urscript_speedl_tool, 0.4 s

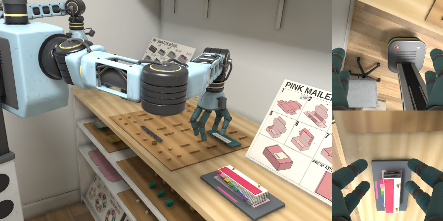R 148 400 865, 1 100 -1, 85 0 53, 54, tips 19 -35 130, 19 35 131, -19 35 131, -19 -35 131. L -363 301 1320, 0 100 0, 79 0 -62, 112, tips 19 66 131, 19 -66 131, -19 -66 131, -19 66 131. Base. Camera 538, 1 36 93, 100 -4 0

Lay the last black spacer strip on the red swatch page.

speedl(in_tool([0.228, -0.024, 0.000, 0.00, 0.00, 0.00]), a=5) # right
rq_move(131) # right
set_thumb([0.000, 0.000, 0.000]) # right
set_index([0.000, 0.000, 0.000]) # right
set_middle([0.000, 0.000, 0.000]) # right
set_ring([0.000, 0.000, 0.000]) # right
speedl(in_tool([0.000, -0.001, 0.000, 0.00, 0.00, 0.00]), a=5) # left
rq_move(0) # left
set_thumb([0.000, 0.000, 0.000]) # left
set_index([0.000, 0.000, 0.000]) # left
set_middle([0.000, 0.000, 0.000]) # left
set_ring([0.000, 0.000, 0.000]) # left
set_base([0.000, 0.000, 0.000])
